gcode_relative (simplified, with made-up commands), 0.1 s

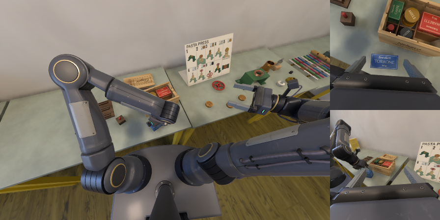R 311 -332 274, 57 80 -21, 80 -59 -6, 110. L 315 13 95, 37 24 -90, 55 -84 0, 110. Base. Camera 39 -7 650, 50 -4 -86, -9 -100 0

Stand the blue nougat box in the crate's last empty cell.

T2 G91 G1 X0.1 Y1.2 Z-5.6
